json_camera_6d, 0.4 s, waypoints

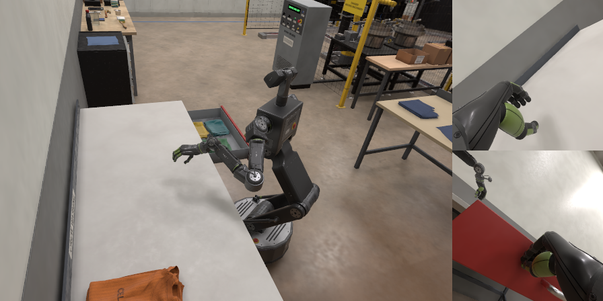R 144 -75 2316, -90 43 2, -35 -69 -64, 0, tips 14 42 124, 21 51 126, 4 50 125, -12 50 122, -27 53 109. L -251 51 1693, -49 70 52, 87 41 27, 43, tips 15 -18 124, 21 -76 125, 4 -76 125, -12 -76 121, -28 -79 109. Base. Camera 2001, 8 -81 -58
{"right": {"position": [0.144, -0.075, 2.316], "rotation": [0.263, 0.580, -0.771, -0.346, -0.689, -0.637], "gripper": 0.000, "thumb": [0.014, 0.042, 0.124], "index": [0.021, 0.051, 0.126], "middle": [0.004, 0.050, 0.125], "ring": [-0.012, 0.050, 0.122], "little": [-0.027, 0.053, 0.109]}, "left": {"position": [-0.251, 0.051, 1.693], "rotation": [0.020, -0.585, 0.811, 0.869, 0.411, 0.275], "gripper": 0.043, "thumb": [0.015, -0.018, 0.124], "index": [0.021, -0.076, 0.125], "middle": [0.004, -0.076, 0.125], "ring": [-0.012, -0.076, 0.121], "little": [-0.028, -0.079, 0.109]}, "base": [0.000, 0.000, 0.000]}

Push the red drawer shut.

{"right": {"position": [0.108, -0.069, 2.304], "rotation": [0.262, 0.581, -0.771, -0.346, -0.689, -0.637], "gripper": 0.000, "thumb": [0.015, 0.046, 0.123], "index": [0.021, 0.049, 0.125], "middle": [0.004, 0.050, 0.125], "ring": [-0.012, 0.050, 0.122], "little": [-0.027, 0.053, 0.109]}, "left": {"position": [-0.251, 0.051, 1.693], "rotation": [0.020, -0.585, 0.811, 0.870, 0.410, 0.275], "gripper": 0.044, "thumb": [0.015, -0.018, 0.124], "index": [0.021, -0.075, 0.125], "middle": [0.004, -0.076, 0.125], "ring": [-0.012, -0.076, 0.121], "little": [-0.027, -0.078, 0.109]}, "base": [0.000, 0.000, 0.000]}
